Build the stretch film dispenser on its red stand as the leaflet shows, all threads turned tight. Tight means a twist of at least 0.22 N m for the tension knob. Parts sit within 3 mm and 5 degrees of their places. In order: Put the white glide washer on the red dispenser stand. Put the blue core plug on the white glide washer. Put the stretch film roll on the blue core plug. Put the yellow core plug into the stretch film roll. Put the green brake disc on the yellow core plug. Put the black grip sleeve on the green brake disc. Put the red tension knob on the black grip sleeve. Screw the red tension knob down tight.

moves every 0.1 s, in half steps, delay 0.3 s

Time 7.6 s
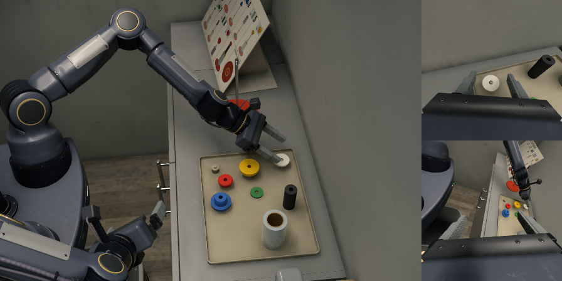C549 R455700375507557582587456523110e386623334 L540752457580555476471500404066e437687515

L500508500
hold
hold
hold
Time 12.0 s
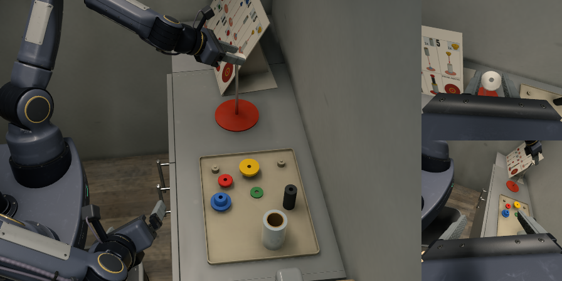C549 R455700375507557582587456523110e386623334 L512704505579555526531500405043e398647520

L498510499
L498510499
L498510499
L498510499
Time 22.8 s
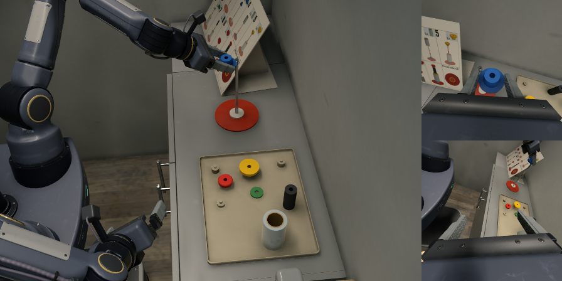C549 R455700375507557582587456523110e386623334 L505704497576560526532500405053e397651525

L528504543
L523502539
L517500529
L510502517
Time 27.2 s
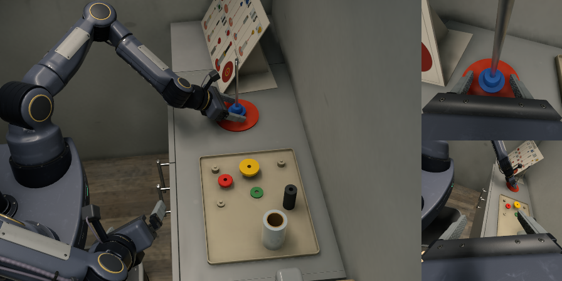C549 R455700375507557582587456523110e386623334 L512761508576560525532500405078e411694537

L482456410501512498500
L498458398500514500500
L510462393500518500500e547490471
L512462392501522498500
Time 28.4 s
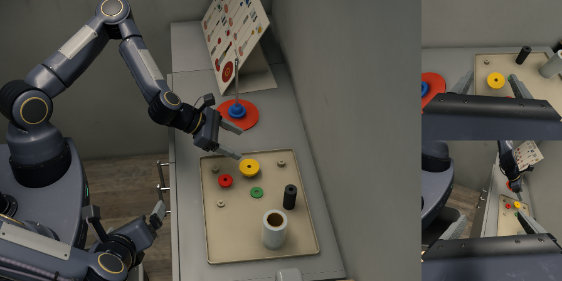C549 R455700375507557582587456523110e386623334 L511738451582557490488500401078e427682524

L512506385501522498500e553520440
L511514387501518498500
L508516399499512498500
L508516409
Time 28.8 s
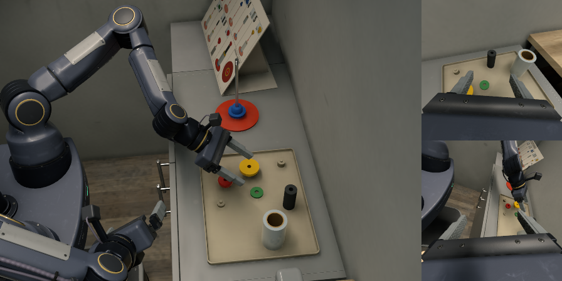C549 R455700375507557582587456523110e386623334 L514735426579556474469499405078e437683513

L506514429500504500500
L504510447
L501504471
L499500489
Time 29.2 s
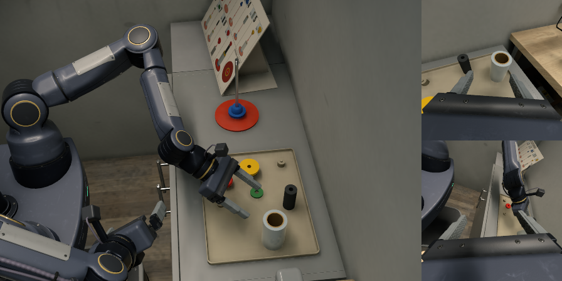C549 R455700375507557582587456523110e386623334 L517739405577555468462500408078e448688499

hold
hold
hold
hold
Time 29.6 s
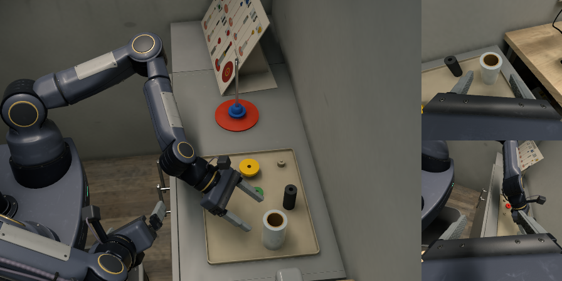C549 R455700375507557582587456523110e386623334 L518740400577555467461500408078e451689492

L499498502
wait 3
L509510496
L523524492
L535534485
L542534482
L542530482
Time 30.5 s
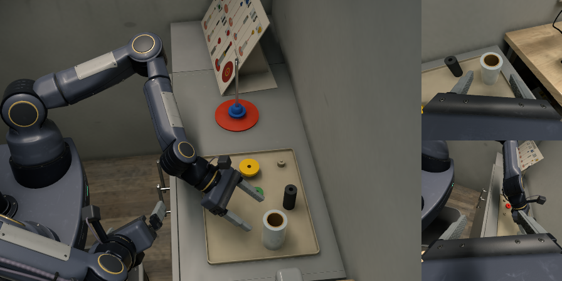C549 R455700375507557582587456523110e386623334 L519741400577555467461500408078e451690492

L537520485
L528510487
L519504493
L507502498
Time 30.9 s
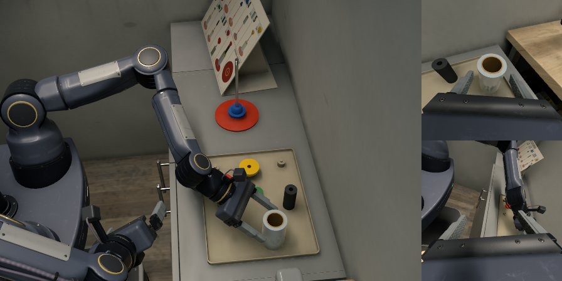C549 R455700375507557582587456523110e386623334 L527748396577555467461500408078e454696486

hold
hold
hold
L498498501501500498465
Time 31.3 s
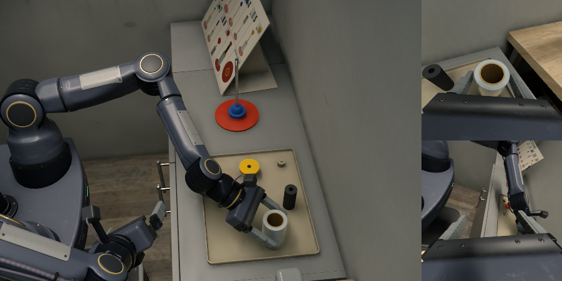C549 R455700375507556582587456523110e386623334 L532750394577555467461500408078e455697482

hold
hold
hold
hold
hold
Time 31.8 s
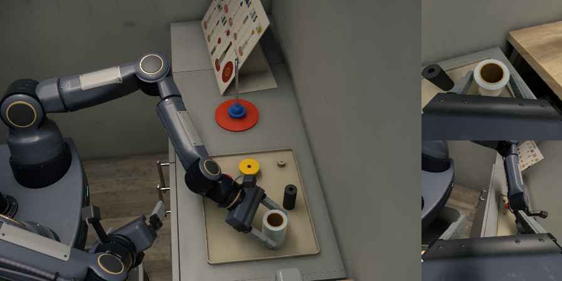C549 R455700375507556582587456523110e386623334 L532750394577555467461500408078e455697482

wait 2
L498492499
L498480499
L498460508498498499500e495480511
L496442522498496499500e493472519
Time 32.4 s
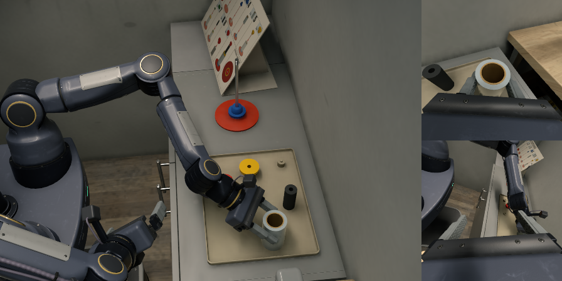C549 R455700375507556582587456523110e386623334 L532750394577555467461500408056e455697482

L493428544500492500500
L489422565500490500500
L488420586500486500500
L487426594500482500500
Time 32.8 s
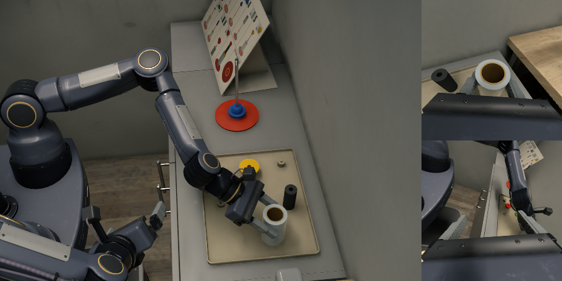C549 R455700375507556582587456523110e386623334 L532743396577555468462500407056e454694484

L487430596500478500500
L486430600500472500500e463454544
L485430604500466500500
L485434602500462500500
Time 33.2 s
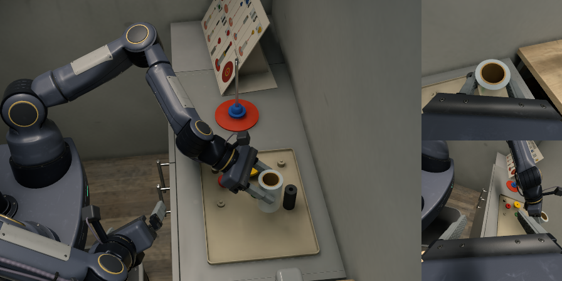C549 R455700375507556582587456523110e386623334 L529727412580555476471500404056e448681495

L485432602500462500500
L485432602500462500500
L483430603500464500500
L483434603500470500500e453462529
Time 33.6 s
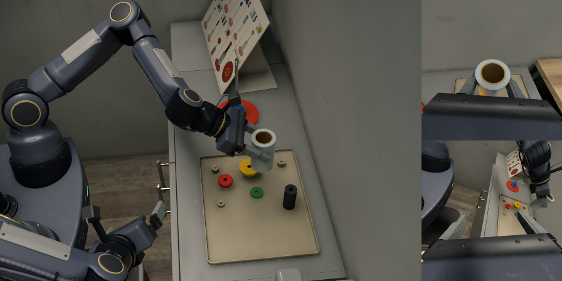C549 R455700375507556582587456523110e386623334 L526713433584555495494500400056e439671504

L483440603500476500500e450470534
L483446609500480500500e445474537
L483458603500484500500
L485472589500490500500
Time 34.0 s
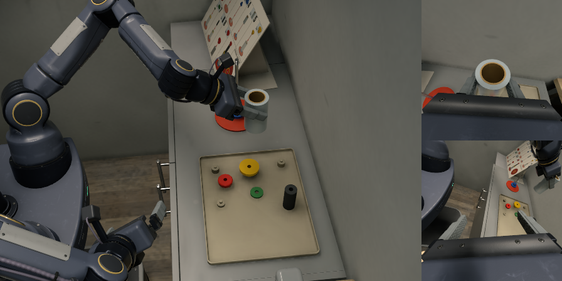C549 R455700375507556582587456523110e386623334 L523700454582555515518500402056e429661509

L488484569501494498500
L490492551501496498500
L492496529
L495498511500498500500
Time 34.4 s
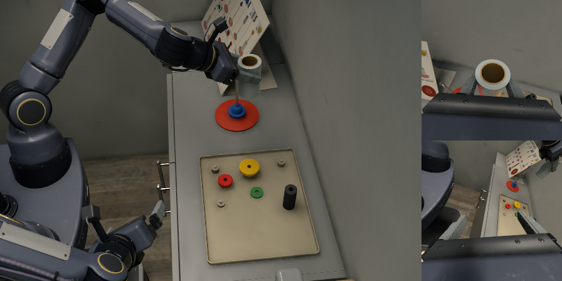C549 R455700375507556582587456523110e386623334 L520691475580555524529499404056e418656516

hold
hold
hold
hold
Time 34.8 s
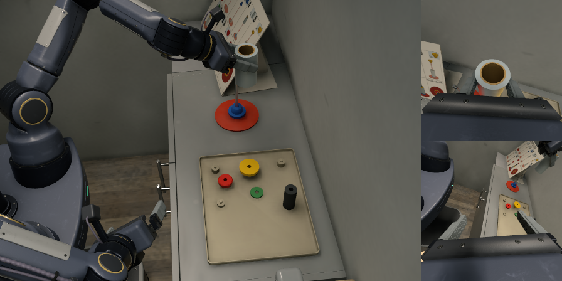C549 R455700375507557582587456523110e386623334 L519690482580555526531499405056e413655519

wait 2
L495496519
L491494543e474502520
L487494558e464502526
L485494562e460500525
L485494562e459500522
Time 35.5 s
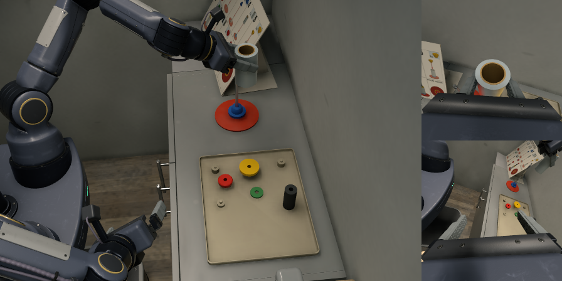C549 R455700375507557582587456523110e386623334 L519690484580555526532499405056e412654519

L485494562
L487502563
L489514557
L492534539
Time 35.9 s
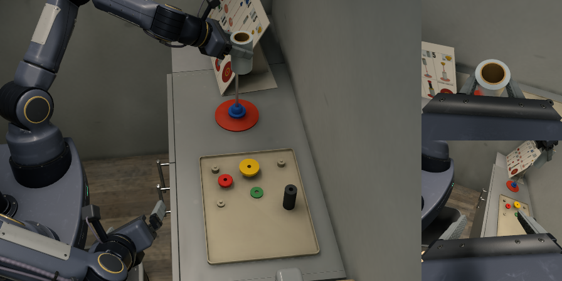C549 R455700375507557582587456523110e386623334 L516689496580555526531499405056e404654524

L492550521
L496560507e508528517
L498564501e514534518
L498574499e516540519
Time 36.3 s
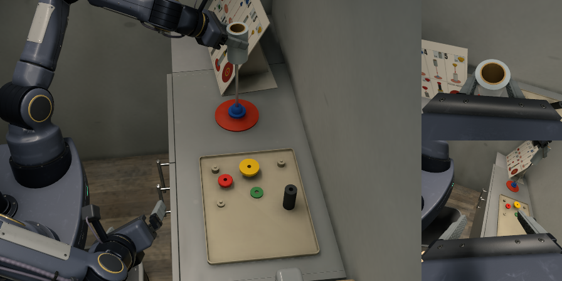C549 R455700375507557582587456523110e386623334 L514693508580555526531499405056e398656528

L498580499e518544517
L497586497e520550518
L497590497e522558518
L498588499e520562518
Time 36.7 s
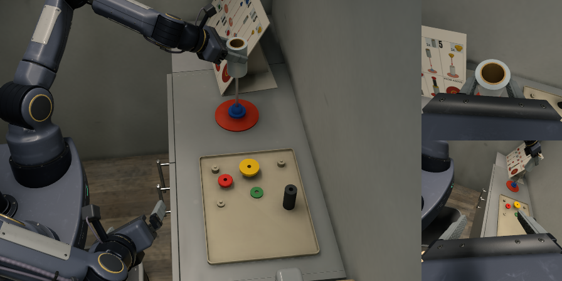C549 R455700375507557582587456523110e386623334 L514707509580555526532499405056e400663532

L498584499e519562515
L496574499e515554512
L496562499e512548509
L498550499e511538505
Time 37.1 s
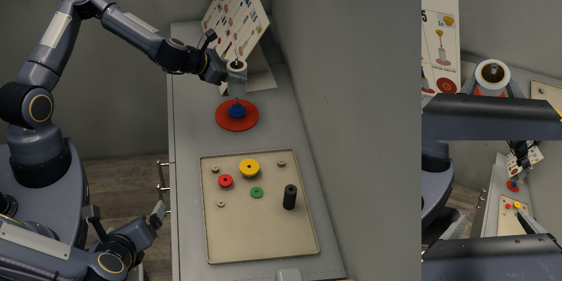C549 R455700375507557582587456523110e386623334 L514726509580555526532499405056e404674536

L498540499e510532503
L499526498e505524503
L498518499e501518504
L498508499
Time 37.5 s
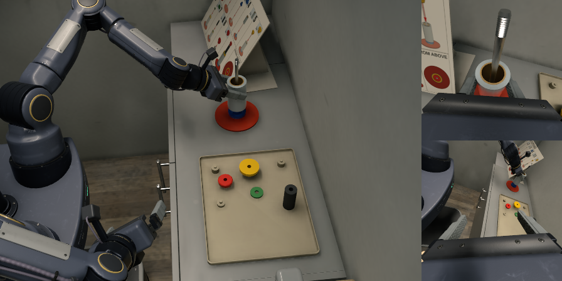C549 R455700375507557582587456523110e386623334 L514741509580555526532499405056e407685538

hold
hold
L498500499500500500520
hold
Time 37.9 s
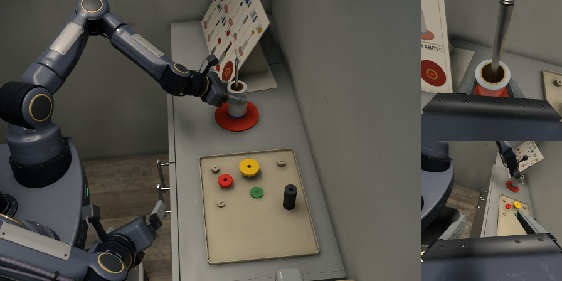C549 R455700375507557582587456523110e386623334 L514745509580555526531499405056e407689538

hold
hold
hold
L498496499
hold
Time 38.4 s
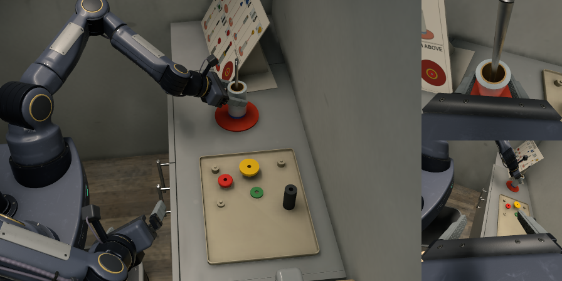C549 R455700375507557582587456523110e386623334 L514745509580555526531500405074e408689538

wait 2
L498496499
L486494496
L468492489500502500500
L445488479500504500500
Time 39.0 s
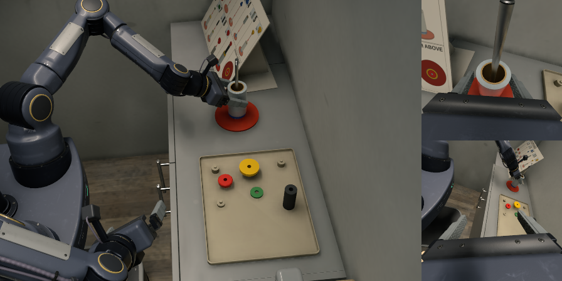C549 R455700375507557582587456523110e386623334 L514745509580555526532499405076e407689538

L425484470500506500500
L424484453499512502500
L435486427501522502500
L467490406501528502500e508490494
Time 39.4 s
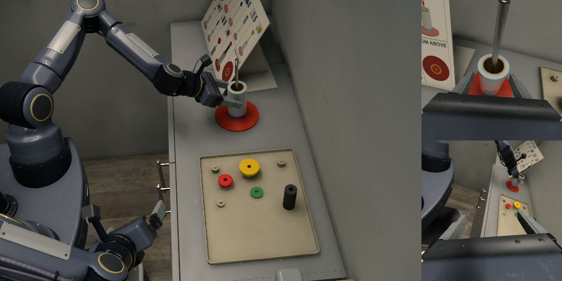C549 R455700375507557582587456523110e386623334 L508744507580555525530499405076e404686539

L501496395499530504500e539502486
L526502393499528504500e564510476
L537504392499526502500e577514467
L538506394499522502500e578516465
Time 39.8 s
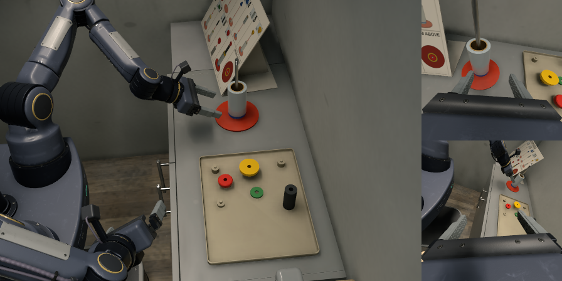C549 R455700375507557582587456523110e386623334 L495741493582555514517500401076e399682540

L539504399499518502500e580518455
L538502405499514502500e577518450
L532504418500508500500
L523502438500504500500
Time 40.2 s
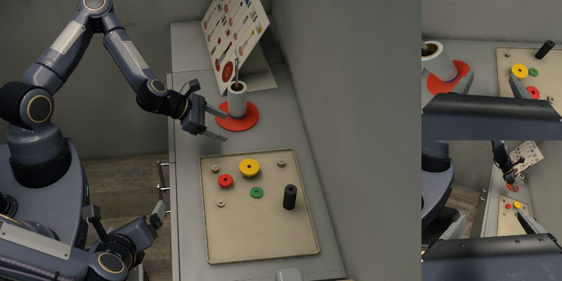C549 R455700375507557582587456523110e386623334 L502742471582557499498500400076e414685534

L516500455
L509500473500502500500
L503500488
L499498498
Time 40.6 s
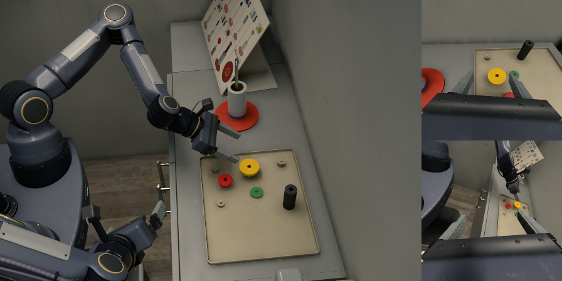C549 R455700375507557582587456523110e386623334 L510743453581558493492500400076e428688524

hold
hold
L508510500
L519524499
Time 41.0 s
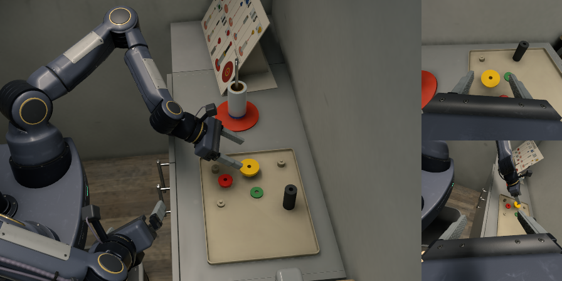C549 R455700375507557582587456523110e386623334 L511743450581558493491500400076e431689522

L525536498
L524542496
L519540499
L515534500
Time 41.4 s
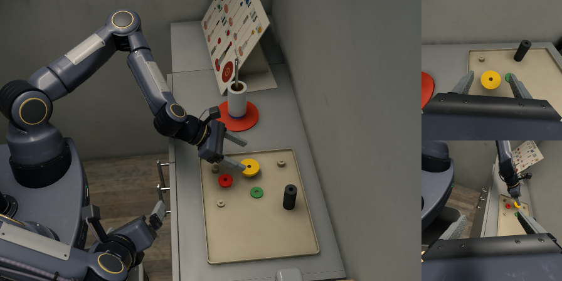C549 R455700375507557582587456523110e386623334 L514747449581558492491500400076e432691521

L508526500
L502518499
hold
hold
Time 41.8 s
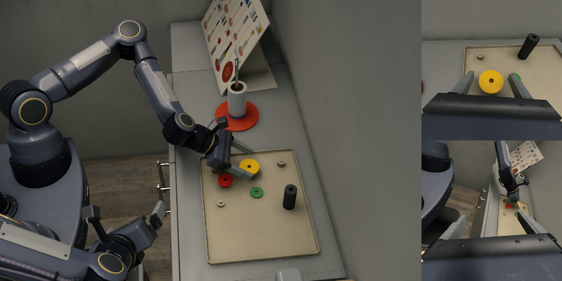C549 R455700375507557582587456523110e386623334 L519755449581558493491500400076e435697519

hold
L499498502500500500465
hold
hold
hold
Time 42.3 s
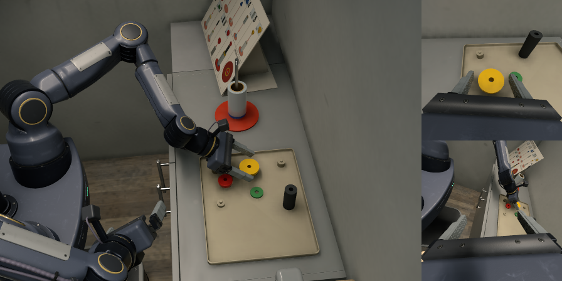C549 R455700375507557582587456523110e386623334 L519757449581558492491500400076e435699519

hold
hold
L498492499
L498482499
